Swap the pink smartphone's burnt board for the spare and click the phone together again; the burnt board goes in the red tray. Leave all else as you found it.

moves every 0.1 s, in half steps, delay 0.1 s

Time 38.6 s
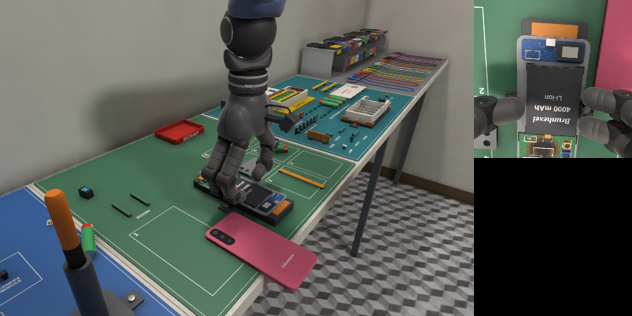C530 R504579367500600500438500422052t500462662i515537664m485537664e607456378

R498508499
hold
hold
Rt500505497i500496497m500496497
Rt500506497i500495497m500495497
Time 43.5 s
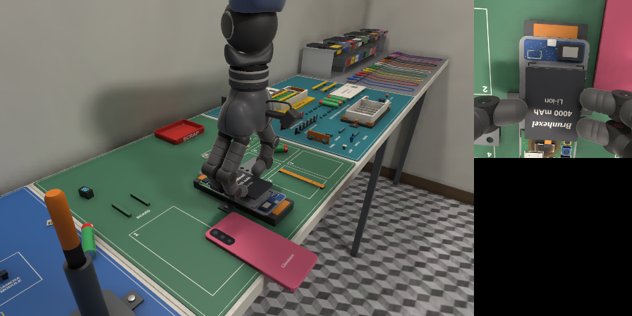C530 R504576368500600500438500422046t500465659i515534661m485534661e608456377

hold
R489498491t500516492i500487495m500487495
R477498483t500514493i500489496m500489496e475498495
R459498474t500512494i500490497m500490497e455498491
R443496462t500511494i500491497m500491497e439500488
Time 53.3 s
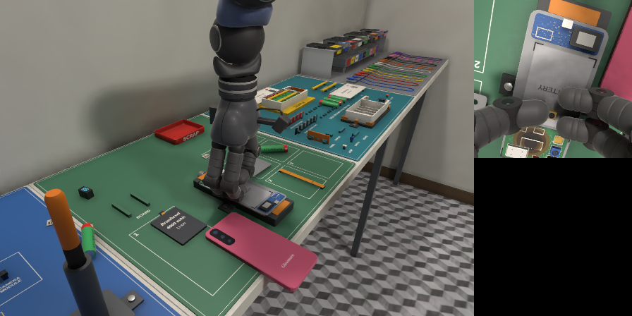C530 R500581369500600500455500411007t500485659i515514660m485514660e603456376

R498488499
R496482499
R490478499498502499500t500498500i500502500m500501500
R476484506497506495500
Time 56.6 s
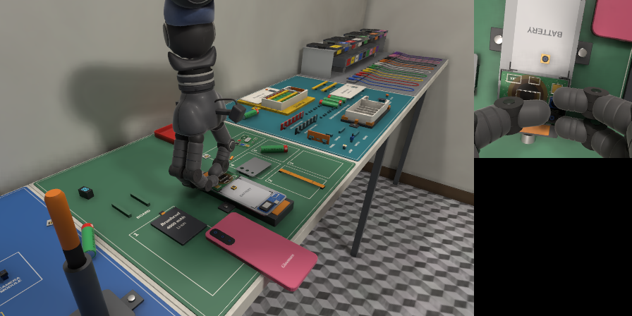C530 R487580375508600494445500417003t500486659i515509659m485513661e585458374

hold
R498494499m500496498
R500490497
R504486493
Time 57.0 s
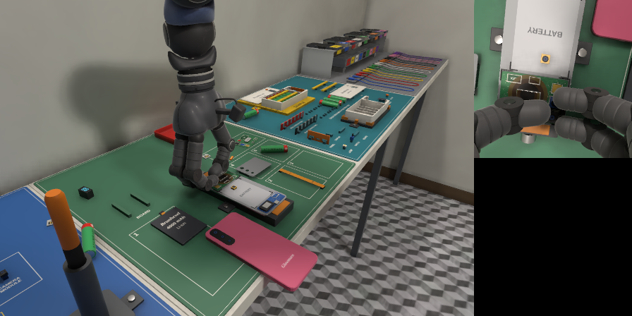C530 R487580375508600494445500417002t500486659i515509659m485513661e585458374

R510484488
R524488478502498501500
R538494467
R556496456500498500500e545490506
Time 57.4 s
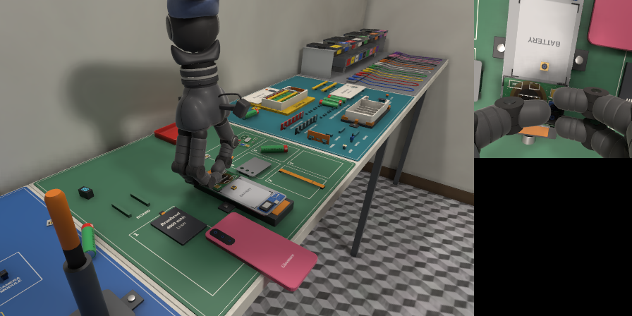C530 R490578373508600495445500416002t500486659i515509659m485513661e588456373

R564498449498496499500
R558500453
R546504461
R529508472
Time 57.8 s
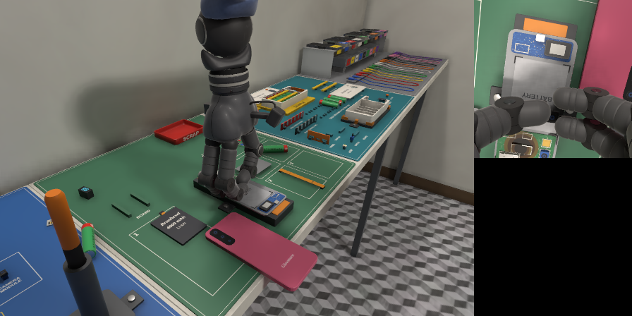C530 R502578363507600495447500415002t500486659i515509659m485513661e599454375

R516510484
R505510494501498498500
R500506497
hold
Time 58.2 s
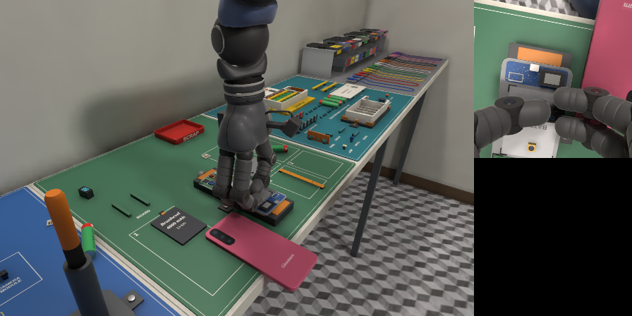C530 R506580360508600495448500415002t500486659i515509659m485513661e602455376

hold
hold
Rt500501500m500498499
Rt500499500m500499500
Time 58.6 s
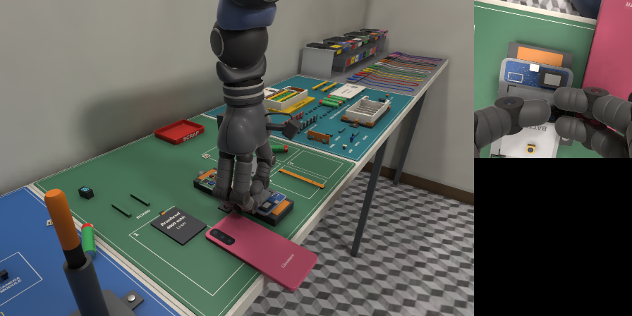C530 R506580360508600496448501415002t500486659i515509659m485513661e601455376

Rt500498500i500502500m500502500
Rt500497500i500503500m500503500
Ri500505500m500504500
Rm500502499
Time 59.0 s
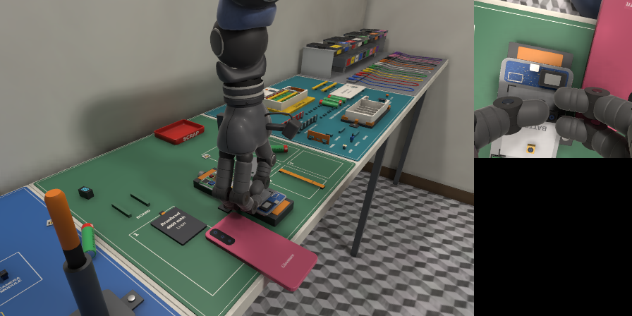C530 R506580360508600496448500415005t500484659i515511659m485514661e601455376

Ri500503500
hold
Ri500501501
Rm500499500
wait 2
R500494497
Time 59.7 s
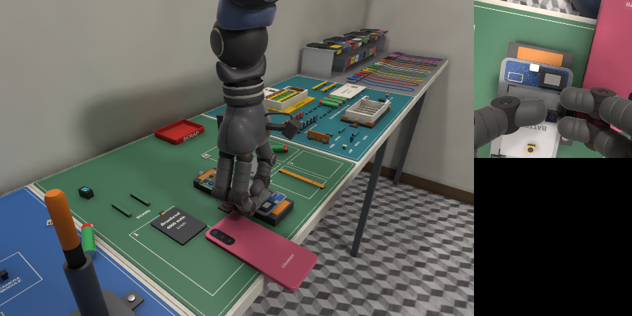C530 R506580360508600496448500415010t500483659i515515660m485515660e601455376

R500488497500502500500t500501500i500499500
R498482499500504500500m500499500
R494482500500508500500
R489486504500520500500e502502501
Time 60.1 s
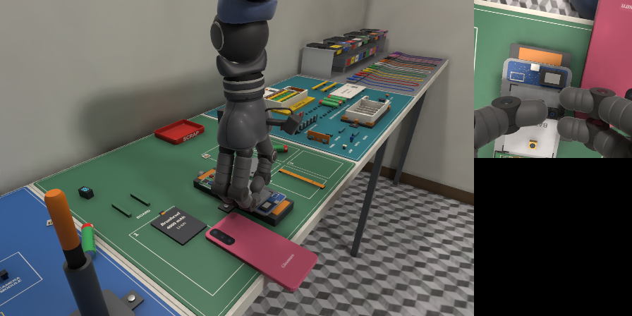C530 R506578360508600495446500416008t500484659i515515660m485515660e602455376

R484494507502534501500e499510507
R477498512503550503500e500520513
R471498515505562504500e499526517
R467498517505568504500e496528517
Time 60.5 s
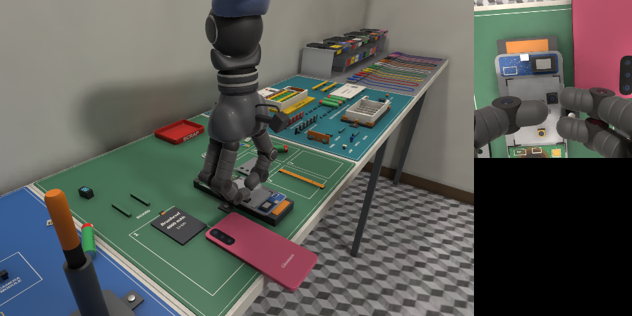C530 R502577362505600494424500435008t500484659i515514660m485514660e602456377

R466496518505572504500e491528516
R467498517504574501500e487528515
R466498518506574502500e482520509
R466500518507574501500e477494491
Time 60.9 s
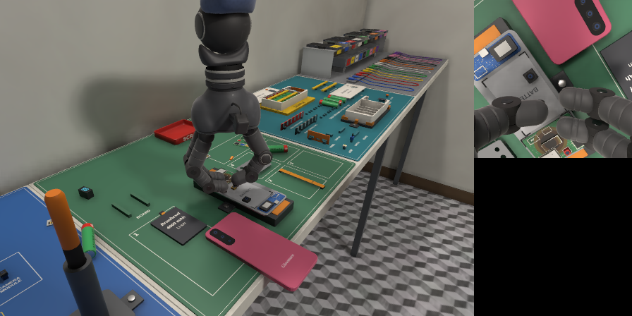C530 R495577367501600495401501483008t500484659i515514660m485514660e600461380

R467498517506572500500e473492488
R473496514506562500500e476504498
R476498513504550501500e481514504
R484500510503534500500
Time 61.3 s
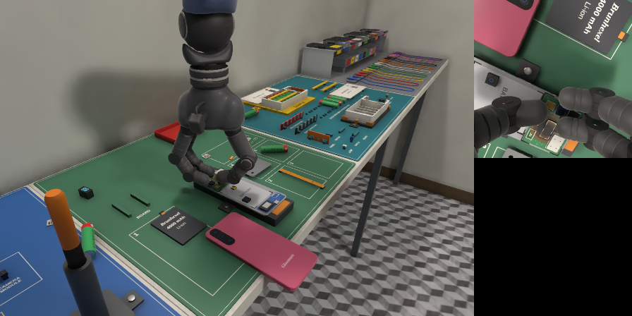C530 R489577371500600499405501531008t500484659i515514660m485514660e594461378

R489500504503522500500
hold
hold
R500496497500500500500
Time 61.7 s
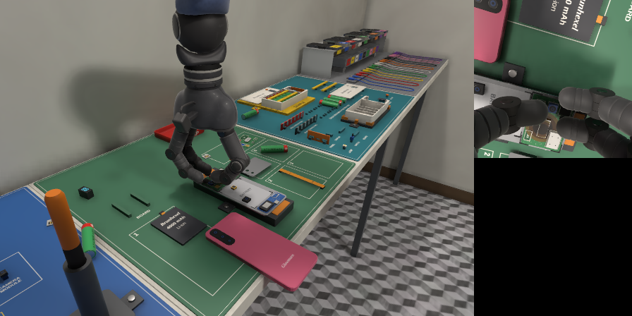C530 R487577372500600500410500544008t500484659i515514660m485514660e592462378

hold
R500500497
R500506497
R500510497
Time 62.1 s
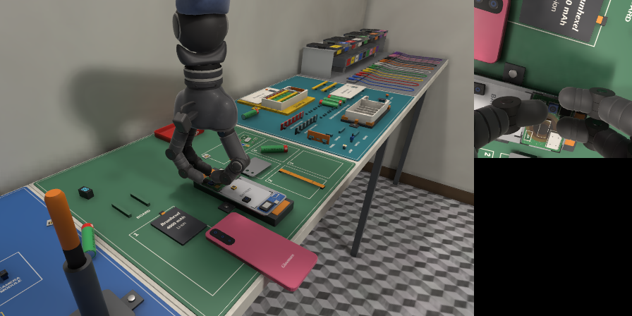C530 R487577372500600500410501544008t500484659i515514660m485514660e592462378

R500512497
R500512497
hold
hold
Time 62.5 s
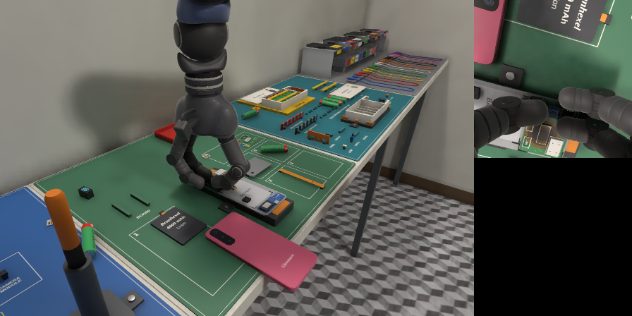C530 R487580372500600500410501544008t500484659i515514660m485514660e592464379

hold
Rt500505500i500495500m500495500
hold
Rt500505500i500495500m500495500
Rt500500499i500500499m500499499
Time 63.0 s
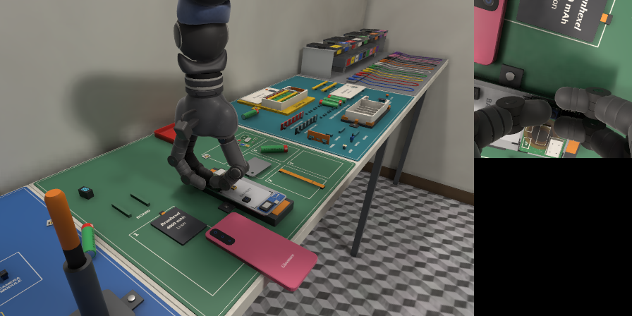C530 R487580372500600500410501544002t500487660i515510660m485512661e592464379

Rt500502498i500499499m500497498
hold
Rt500503498
hold
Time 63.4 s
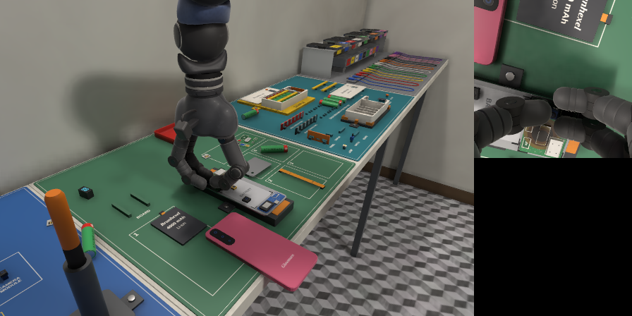C530 R487580372500600500410501544001t500487659i515509659m485512661e592464379

Rm500496498
hold
hold
R500494497
R500488497500502500500
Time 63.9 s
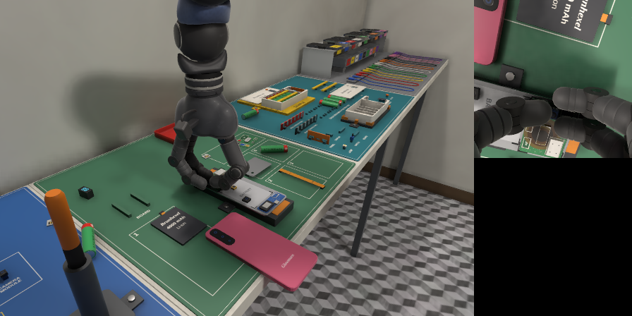C530 R487580372500600500410501544001t500487659i515509659m485512661e592464379

R506484492
R516486484502502501500
R528492474502504501500
R534498469500504500500e525498505
